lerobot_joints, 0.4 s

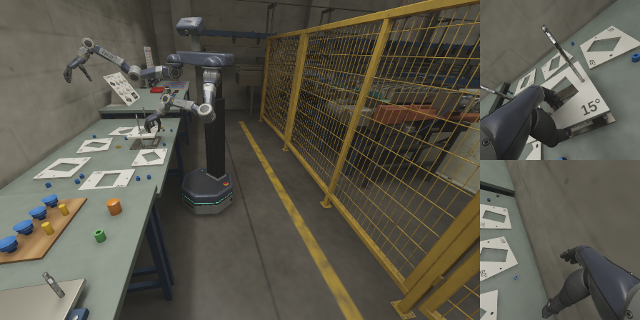R joints 39 90 -29 40 45 -89 -14, 657 -449 1179, -1 0 -100, 100 0 -1, 96, tips 15 -12 123, 21 106 124, 4 106 125, -13 107 122, -28 104 102. L joints 33 54 -96 107 25 -66 48, 439 -10 890, 4 -3 -100, -85 52 -5, 39, tips 15 -18 124, 24 -73 126, 7 -71 125, -10 -43 56, -22 -41 51. Torso joints 607. Base. Camera 1022 1231 1380, -68 -55 -49, -64 76 4
{"right_j1.pos": 38.7, "right_j2.pos": 89.5, "right_j3.pos": -28.6, "right_j4.pos": 40.3, "right_j5.pos": 45.4, "right_j6.pos": -88.5, "right_j7.pos": -13.8, "right_grip.pos": 100, "right_thumb_x.pos": 14.9, "right_thumb_y.pos": -12.1, "right_thumb_z.pos": 123.1, "right_index_x.pos": 21.1, "right_index_y.pos": 105.7, "right_index_z.pos": 124.2, "right_middle_x.pos": 4.0, "right_middle_y.pos": 106.3, "right_middle_z.pos": 125.3, "right_ring_x.pos": -12.5, "right_ring_y.pos": 106.7, "right_ring_z.pos": 121.6, "right_little_x.pos": -28.1, "right_little_y.pos": 104.4, "right_little_z.pos": 102.2, "left_j1.pos": 33.5, "left_j2.pos": 54.2, "left_j3.pos": -96.5, "left_j4.pos": 107.4, "left_j5.pos": 25.4, "left_j6.pos": -65.9, "left_j7.pos": 47.9, "left_grip.pos": 40, "left_thumb_x.pos": 15.3, "left_thumb_y.pos": -18.2, "left_thumb_z.pos": 124.3, "left_index_x.pos": 23.9, "left_index_y.pos": -72.9, "left_index_z.pos": 125.8, "left_middle_x.pos": 6.7, "left_middle_y.pos": -70.9, "left_middle_z.pos": 125.5, "left_ring_x.pos": -9.8, "left_ring_y.pos": -42.6, "left_ring_z.pos": 55.8, "left_little_x.pos": -21.9, "left_little_y.pos": -41.4, "left_little_z.pos": 51.1, "t1.pos": 606.5, "forward.pos": 0.0, "left.pos": 0.0, "turn_left.pos": 0.0}

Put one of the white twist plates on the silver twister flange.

{"right_j1.pos": 38.8, "right_j2.pos": 89.5, "right_j3.pos": -28.6, "right_j4.pos": 40.5, "right_j5.pos": 45.4, "right_j6.pos": -88.6, "right_j7.pos": -13.8, "right_grip.pos": 100, "right_thumb_x.pos": 14.9, "right_thumb_y.pos": -12.0, "right_thumb_z.pos": 123.1, "right_index_x.pos": 21.1, "right_index_y.pos": 105.6, "right_index_z.pos": 124.3, "right_middle_x.pos": 3.9, "right_middle_y.pos": 106.3, "right_middle_z.pos": 125.3, "right_ring_x.pos": -12.6, "right_ring_y.pos": 106.7, "right_ring_z.pos": 121.6, "right_little_x.pos": -28.2, "right_little_y.pos": 104.3, "right_little_z.pos": 102.2, "left_j1.pos": 36.0, "left_j2.pos": 49.1, "left_j3.pos": -101.5, "left_j4.pos": 102.6, "left_j5.pos": 20.0, "left_j6.pos": -59.3, "left_j7.pos": 47.4, "left_grip.pos": 24, "left_thumb_x.pos": 20.2, "left_thumb_y.pos": -51.2, "left_thumb_z.pos": 115.2, "left_index_x.pos": 22.4, "left_index_y.pos": -54.0, "left_index_z.pos": 120.9, "left_middle_x.pos": 5.7, "left_middle_y.pos": -53.9, "left_middle_z.pos": 118.5, "left_ring_x.pos": -9.8, "left_ring_y.pos": -42.8, "left_ring_z.pos": 55.5, "left_little_x.pos": -21.2, "left_little_y.pos": -40.5, "left_little_z.pos": 52.0, "t1.pos": 606.5, "forward.pos": 0.0, "left.pos": 0.0, "turn_left.pos": 0.0}
